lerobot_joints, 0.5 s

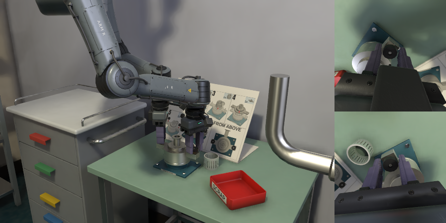R joints 13 10 -33 74 -59 -72 -34, 389 -90 99, 0 0 -100, -84 -54 0, 36. L joints 5 10 -49 86 -52 -77 -91, 273 8 102, 1 0 -100, 19 98 0, 36. Torso joints 688. Base. Camera 218 -1106 593, 7 94 -32, 100 -8 -1
{"right_j1.pos": 13.3, "right_j2.pos": 10.0, "right_j3.pos": -33.1, "right_j4.pos": 74.1, "right_j5.pos": -58.9, "right_j6.pos": -71.6, "right_j7.pos": -33.8, "right_grip.pos": 38, "left_j1.pos": 5.4, "left_j2.pos": 9.8, "left_j3.pos": -48.7, "left_j4.pos": 86.2, "left_j5.pos": -52.4, "left_j6.pos": -77.2, "left_j7.pos": -90.8, "left_grip.pos": 39, "t1.pos": 687.9, "forward.pos": 0.0, "left.pos": 0.0, "turn_left.pos": 0.0}

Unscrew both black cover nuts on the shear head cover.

{"right_j1.pos": 4.1, "right_j2.pos": 4.7, "right_j3.pos": -24.6, "right_j4.pos": 79.6, "right_j5.pos": -33.8, "right_j6.pos": -79.5, "right_j7.pos": -2.3, "right_grip.pos": 38, "left_j1.pos": 20.3, "left_j2.pos": 12.4, "left_j3.pos": -65.5, "left_j4.pos": 82.3, "left_j5.pos": -68.4, "left_j6.pos": -64.6, "left_j7.pos": -123.6, "left_grip.pos": 39, "t1.pos": 687.7, "forward.pos": -0.1, "left.pos": 0.1, "turn_left.pos": 0.0}
